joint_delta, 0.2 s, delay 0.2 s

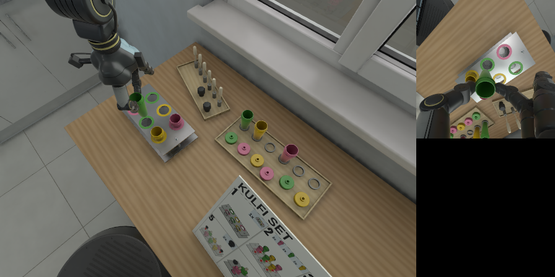R joints 6 35 7 112 -8 33 -17, 665 4 208, -1 0 -100, 91 42 -1, 33, tips 0 -30 176, 30 103 174, 0 27 178, -30 103 174. Torso joints 624. Base. Camera 422 -352 689, 39 20 -90, 43 -90 -2

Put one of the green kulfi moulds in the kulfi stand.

R487519497504501475515485t500511497i500505497m500483495r500505497 B500500500
